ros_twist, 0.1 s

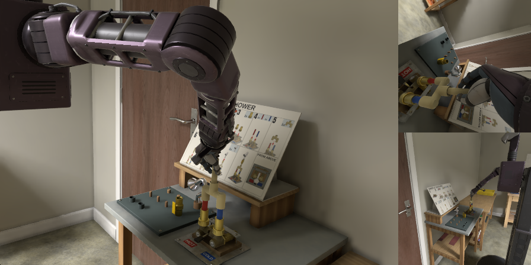R 434 -224 217, 53 -1 -85, 7 100 4, 10, tips 12 28 104, 20 50 105, 5 51 105, -8 35 50, -18 34 46. Base. Camera -124 -842 513, 61 76 -23, 79 -62 6

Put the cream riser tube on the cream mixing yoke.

twist: {linear: {x: 0.000, y: 0.000, z: 0.000}, angular: {x: 0.00, y: 0.00, z: 0.00}}
gripper: {position: 0.000}
thumb: {thumb_x: 0.000, thumb_y: 0.000, thumb_z: 0.000}
index: {index_x: 0.000, index_y: 0.000, index_z: 0.000}
middle: {middle_x: 0.000, middle_y: 0.000, middle_z: 0.000}
ring: {ring_x: 0.000, ring_y: 0.000, ring_z: 0.000}
little: {little_x: 0.000, little_y: 0.000, little_z: 0.000}
cmd_vel: {linear: {x: 0.000, y: 0.000}, angular: {z: 0.00}}
